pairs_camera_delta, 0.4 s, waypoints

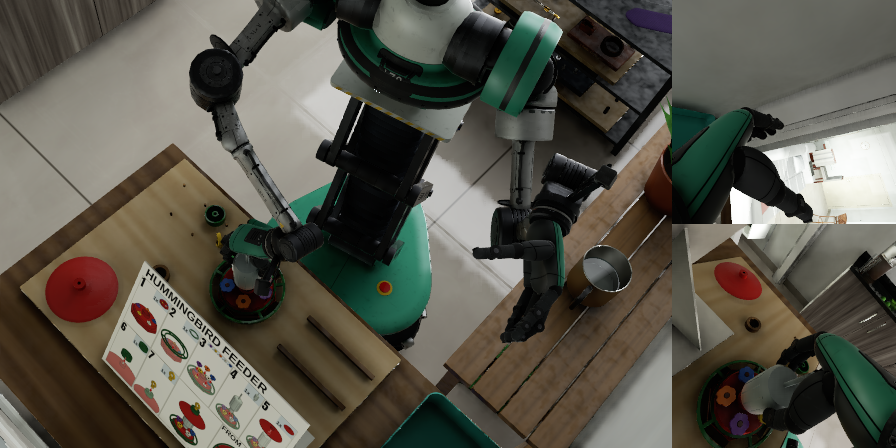R -180 78 1574, -11 44 89, -87 -48 13, 52, tips 15 9 124, 24 76 125, 6 76 125, -10 43 56, -22 42 51. L 216 92 1048, -86 34 -38, -39 -92 6, 96, tips 15 12 123, 21 -106 124, 4 -106 125, -13 -107 122, -28 -104 102. Base. Camera 1628, 10 -44 -89

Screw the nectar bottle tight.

R: position x=+0 y=+1 z=+0 rotation rx=+2.0 ry=-8.9 rz=-18.1 grip=+13 thumb thumb_x=+0 thumb_y=-6 thumb_z=+0 index index_x=+0 index_y=+10 index_z=+0 middle middle_x=+0 middle_y=+12 middle_z=+0 ring ring_x=+0 ring_y=-2 ring_z=+4 little little_x=+0 little_y=+0 little_z=+0 | L: position x=+0 y=+0 z=-1 rotation rx=+0.0 ry=-0.1 rz=-0.1 | base forward=+0 left=+0 turn_left=+0.0
